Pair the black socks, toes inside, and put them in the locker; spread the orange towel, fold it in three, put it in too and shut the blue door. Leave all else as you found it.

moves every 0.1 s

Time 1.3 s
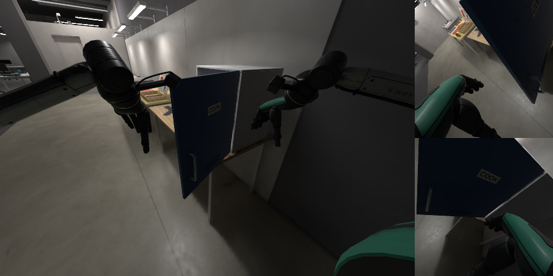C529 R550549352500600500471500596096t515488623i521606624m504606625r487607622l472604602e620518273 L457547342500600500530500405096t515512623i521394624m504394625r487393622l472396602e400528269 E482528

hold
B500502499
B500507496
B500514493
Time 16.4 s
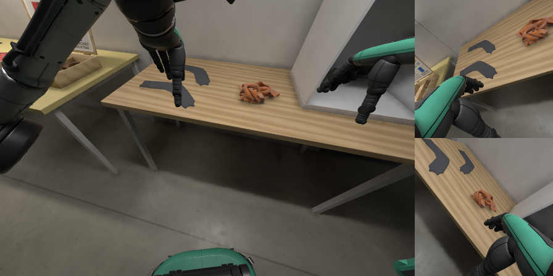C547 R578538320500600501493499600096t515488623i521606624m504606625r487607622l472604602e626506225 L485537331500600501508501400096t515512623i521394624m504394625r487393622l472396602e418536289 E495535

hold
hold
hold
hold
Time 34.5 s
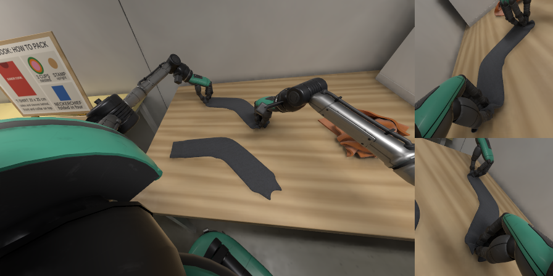C547 R541593354498600507469493595000t515536626i521550625m504548626r488547622l472549609e578554249 L488592406507600501401507489001t515468625i521452625m504452626r488453622l473451610e429548330 E542539

R500469494498499499500t500510497i499498499m500498499e509478503 L498468492500500502500t503473490i498512494m501507496
R500465489498500499500t502520492i499491496m500494497 L496464485t504467486i498517492m501509495
R500463485t503529486i498484493m501491495 L495463479
R500464485t504532485i498483493m501490495 L494465478i501518492
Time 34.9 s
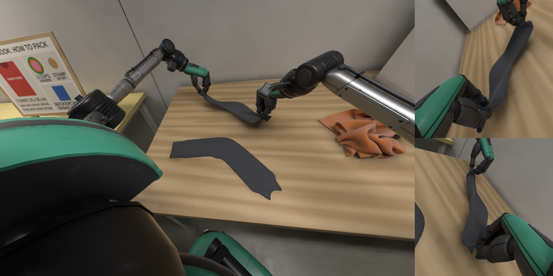C547 R541579350499600505469495595000t515540625i524551625m504548626r488547622l472549609e582547249 L487577400506600501401506489000t515465625i520450625m504453625r488453622l473451610e422543328 E542539

R501477489 L496478485
hold
R500500500
hold
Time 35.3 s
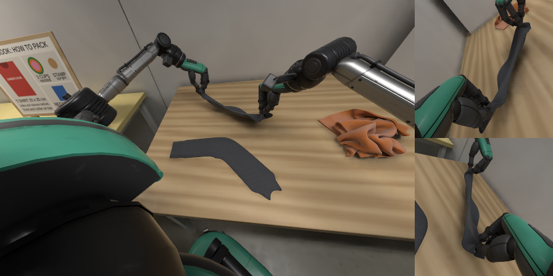C547 R541575348499600505469495595000t516541625i525550626m502547626r488547622l472549609e584545248 L486574397506600501401506489000t515465625i521450625m504453625r488453622l473451610e418540326 E542539

hold
hold
hold
hold
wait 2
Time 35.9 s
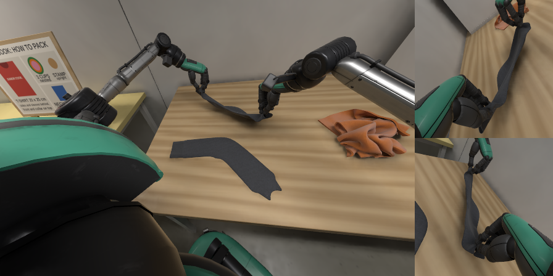C547 R541575348499600505469495595000t516541625i525550626m502547626r488547622l472549609e584545248 L486574397506600501401506490000t515465625i521450625m504453625r488453622l473451610e419541326 E542539

hold
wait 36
R500493486500496500500 L494493481500496500500
R500487472500492500500 L489488461500492500500
R500484464501490500500 L487484449500491500500e452436459
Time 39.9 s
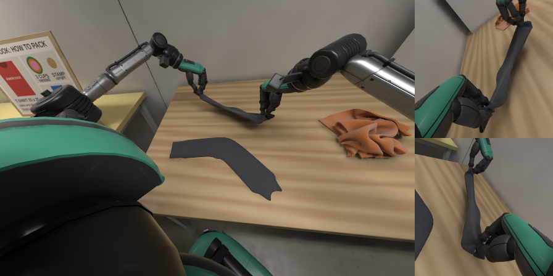C547 R541573343498600505464495593000t516541624i525550626m502547626r488547622l472549609e587545244 L483572390505600501401505484000t515465625i521450625m504453625r488453622l473451610e409532320 E542539

R500484464500491500500 L489484447500490500500
R501485466500491500500e518497482 L488486449499490500500
R500486467499491500500 L488489450499490500500
R497490465499491500500 L486492452499491499500
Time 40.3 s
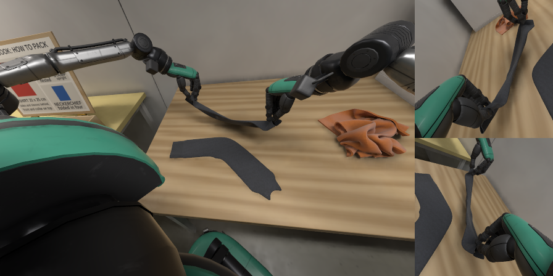C547 R541568331498600505454494589000t516541624i525550626m502547626r488547622l472549609e595545237 L479567372504600502404505473000t515465625i521450625m504453625r488453622l473451610e397508303 E542539

R493496463500492500500 L485497452499492499500
R489505463 L484505455
R487513463499498500500 L483513459
R485521466 L483521464499500500500
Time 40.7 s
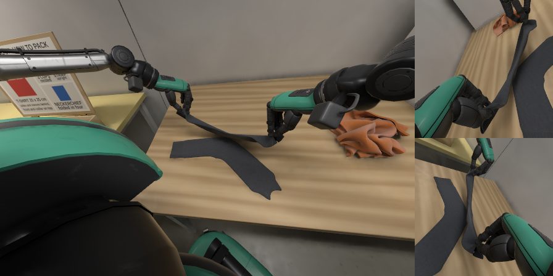C547 R537569314498600505446494584000t516542624i525550626m502547626r488547622l472549609e600548229 L472568351505600503407506464000t515465625i521450625m504453625r488453622l473451610e393499284 E542539

R485526469 L484526468
R486530472 L487529472
R488531476e504513483 L488530476
R490530481 L490530480
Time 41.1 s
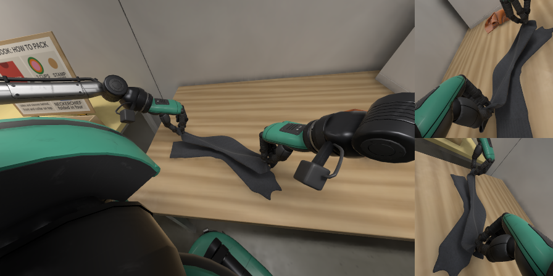C547 R531580303498600505446495584000t516542624i525550626m502547626r488547622l472549609e602555221 L466580340505600502407506464000t515465625i521450625m504453625r488453622l473451610e390499275 E542539

R492528484 L492529484
R494527487 L493527487
R495524490 L495524490
R497515494 L497515494
